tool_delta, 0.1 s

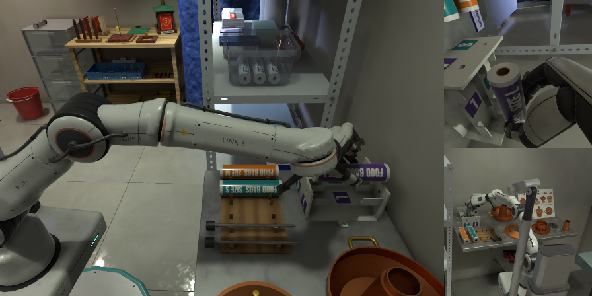R 339 507 581, 74 67 4, 1 -7 100, 41, tips 21 36 176, 33 99 178, 9 98 177, -14 60 80, -31 59 72. Base. Camera 653, -1 59 81, 100 1 0

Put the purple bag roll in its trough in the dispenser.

R518497515499500499485t502517496i499491498m500493498r500499501l501500500 B500500500
